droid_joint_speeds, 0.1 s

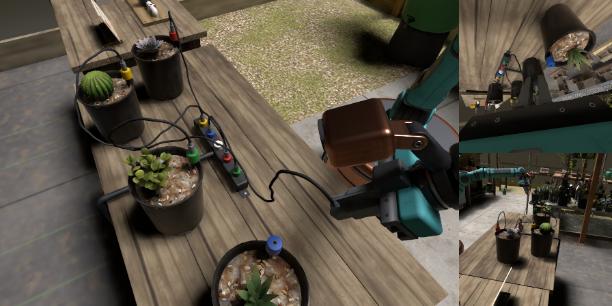R joints -31 27 59 -37 84 75, 895 348 298, 45 -42 -78, 68 73 0, 12. Camera 1134 459 685, -27 -57 -78, -90 44 -1

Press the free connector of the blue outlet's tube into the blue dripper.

[0.05, -0.07, 0.52, -0.94, -0.99, 0.31, 1.00]
